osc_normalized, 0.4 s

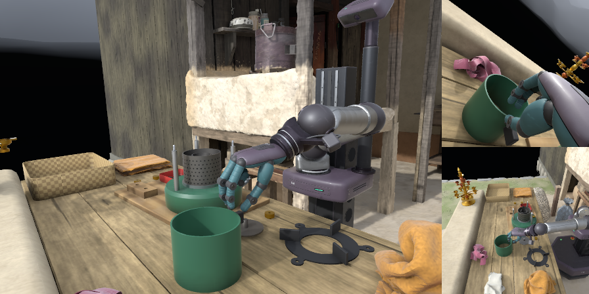R 749 271 128, 38 -15 -91, 85 -33 41, 18, tips 15 30 125, 23 64 125, 6 63 125, -10 40 66, -21 39 60. Base. Camera 1136 675 347, -64 -74 -19, -75 66 -4

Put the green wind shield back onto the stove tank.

[0.000, -0.002, -0.114, 0.000, 0.000, 0.014, 0.63, 0.000, 0.000, 0.000, 0.000, 0.000, 0.000, 0.000, 0.000, 0.000, 0.000, 0.000, 0.000, 0.000, 0.000, 0.000, 0.000, 0.000, 0.000]
